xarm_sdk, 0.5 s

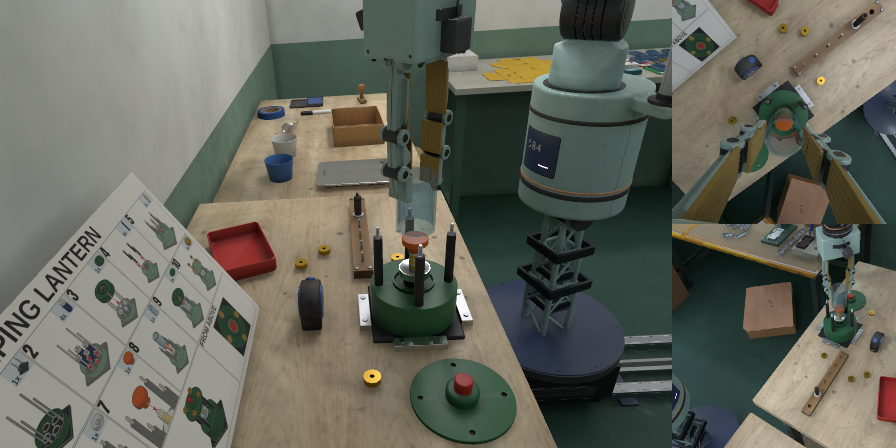R 755 449 248, 0 -1 -100, -90 -43 1, 57. Base. Camera 1049 998 525, -26 -83 -49, -94 33 -6
arm.set_servo_cartesian([754.9, 448.9, 247.5, 179.6, -0.4, -64.5])
arm.set_gripper_position(275)
base.move(0.0, 0.0, 0.0)

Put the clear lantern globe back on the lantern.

arm.set_servo_cartesian([755.1, 447.9, 237.5, 179.9, 0.1, -64.5])
arm.set_gripper_position(253)
